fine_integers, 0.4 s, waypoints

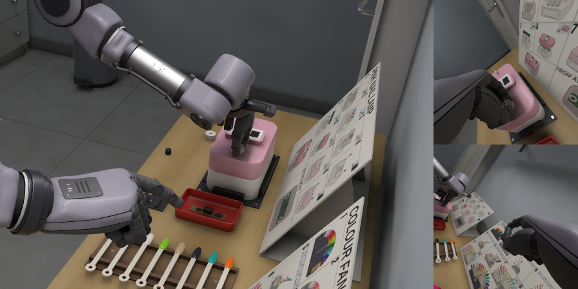R 329 -200 292, 35 33 -88, 64 60 48, 0, tips 32 78 95, 26 110 122, 5 41 64, -11 37 59, -27 36 54. L 328 325 117, -1 -1 -100, 3 -100 1, 18, tips 16 -30 124, 22 -64 126, 5 -62 125, -11 -40 59, -27 -38 54. Base. Camera 539 -686 759, -21 82 -53, 95 30 10
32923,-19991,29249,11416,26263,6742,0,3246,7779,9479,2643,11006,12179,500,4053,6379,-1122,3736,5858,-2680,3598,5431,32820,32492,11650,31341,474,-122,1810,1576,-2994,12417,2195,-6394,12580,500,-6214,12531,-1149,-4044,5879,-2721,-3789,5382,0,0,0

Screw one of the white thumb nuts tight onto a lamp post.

32920,-20016,29255,11416,26253,6736,0,3244,7862,9474,2673,11018,12174,500,4054,6370,-1112,3717,5836,-2673,3602,5423,32649,32478,11545,28641,-12765,-10,353,1680,-5005,11705,2096,-5053,12133,500,-5272,12128,-1160,-4231,5582,-2723,-3898,5181,1,9,-1
